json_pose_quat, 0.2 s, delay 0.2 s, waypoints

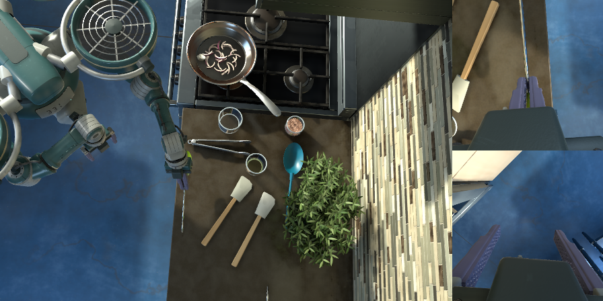R 294 23 158, 0 0 -100, 0 -100 0, 80. L 547 152 83, 39 -14 -91, -69 -70 -19, 4. Camera 796 -48 1703, -15 23 -96, 66 74 8
{"right": {"position": [0.294, 0.023, 0.158], "rotation": [0.000, -1.000, 0.000, 0.000], "gripper": 0.080}, "left": {"position": [0.547, 0.152, 0.083], "rotation": [0.014, -0.898, 0.385, -0.214], "gripper": 0.004}}

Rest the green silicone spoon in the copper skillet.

{"left": {"position": [0.543, 0.162, 0.085], "rotation": [0.014, -0.899, 0.382, -0.212], "gripper": 0.000}}
